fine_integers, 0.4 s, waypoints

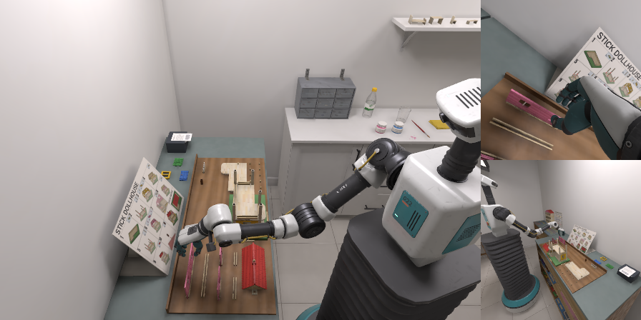R 642 -311 145, 6 -2 -100, 94 -34 6, 28, tips 16 26 124, 21 68 125, 4 70 125, -12 69 122, -28 70 109. Base. Camera 682 363 1119, -25 -73 -63, -94 33 0
64192,-31143,14477,25340,17684,503,2817,1550,2585,12396,2102,6839,12526,421,6964,12527,-1233,6882,12181,-2766,6997,10949,0,0,0

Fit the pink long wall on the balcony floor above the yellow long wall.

64982,-30269,12545,25263,17724,640,1037,1576,3483,12193,2102,6304,12424,422,6500,12493,-1234,6711,12181,-2759,6965,10948,-3,-2,2
